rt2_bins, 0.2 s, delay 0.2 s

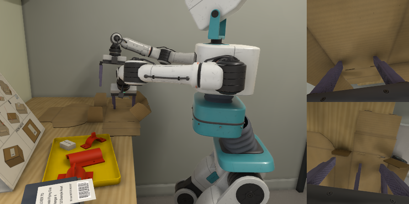R 579 -300 926, 3 14 -99, -96 -25 -7, 128. L 504 -254 819, 15 -57 -81, 97 25 0, 90. Base. Camera 181 967 1201, 12 -96 -27, -99 -14 3

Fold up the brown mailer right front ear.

0 138 130 99 128 128 128 0 128 128 128 128 128 128 75 128 128 128
